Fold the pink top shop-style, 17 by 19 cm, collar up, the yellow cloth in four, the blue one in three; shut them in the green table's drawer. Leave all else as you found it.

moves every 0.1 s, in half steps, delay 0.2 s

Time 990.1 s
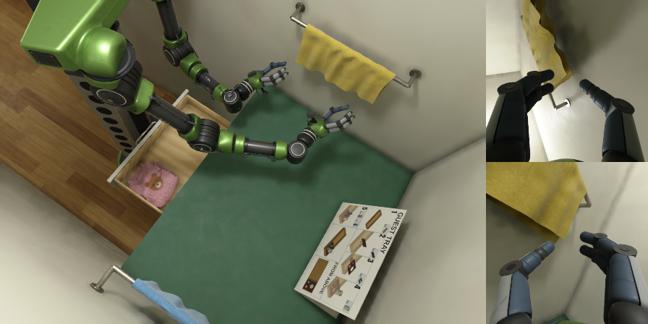C570 R615762392578446532499448414037t500473645i512527646m488526646e485781372 L559769441582445516508539592037t500527645i512473646m488473646e453801478

R531490518t500506499i500495499m500495499 L526482511t500493498i500506499m500506499
R532490519t500499501i500499501m500500501 L525480507t500501501i500500501m500501501
R532488519t500504499i500496499m500496499 L523478504t500495499i500504499m500504499
R531488522t500496502i500501501m500502501 L521478498t500505502i500498501m500498501
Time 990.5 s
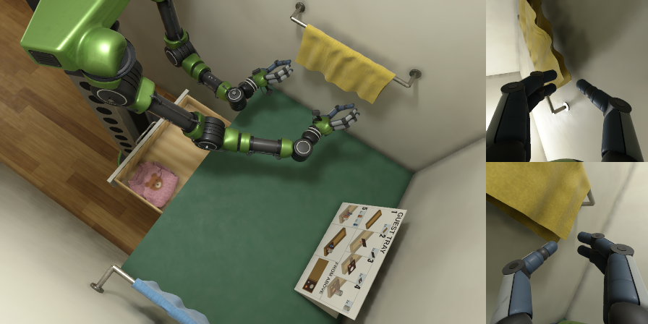C570 R619761394578446532499448414030t500477645i512524646m488523646e489777372 L563767442582445516508539592029t500523645i512477646m488476646e454801478

R531488522500500500500t500497501 L519476494t500503501
R530486525 L519474492i500498501
R528486527 L519472492
R525484524 L518472491
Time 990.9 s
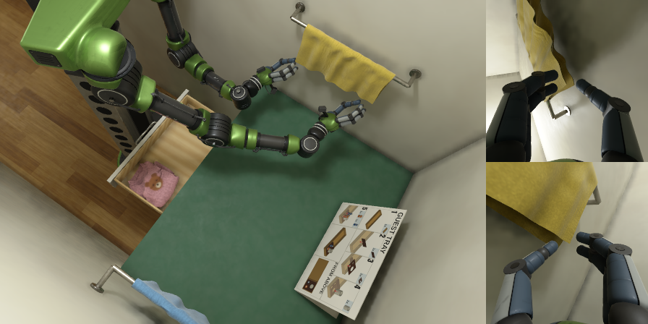C570 R625759397578446532499449414029t500477645i512522646m488522646e495771373 L567763442582445516508539592028t500523645i512478646m488478646e457800476

R522480517 L518470491
R517470506 L517470489
R514466498 L517472489
R510462494 L514472488
